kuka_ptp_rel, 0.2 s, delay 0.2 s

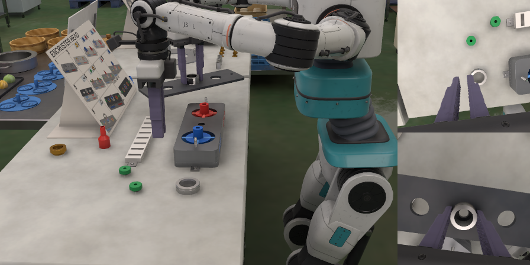R joints 87 40 -81 102 -91 97 -61, 456 -173 105, 0 0 -100, -83 -55 0, 47. L joints 114 65 -104 93 100 -97 26, 461 400 174, 0 0 -100, 0 -100 0, 15. Torso joints 361. Base. Camera 249 1441 633, 11 -91 -41, -99 -10 -4

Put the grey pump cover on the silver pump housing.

R: PTP_REL {A1 0.36, A2 -8.33, A3 0.07, A4 -4.30, A5 0.04, A6 0.04, A7 -7.70}
R: GRIP(35.9)
L: PTP_REL {A1 -0.14, A2 0.01, A3 -0.06, A4 -0.01, A5 -0.06, A6 0.17, A7 -0.03}
SET_torso({t1 1.2})
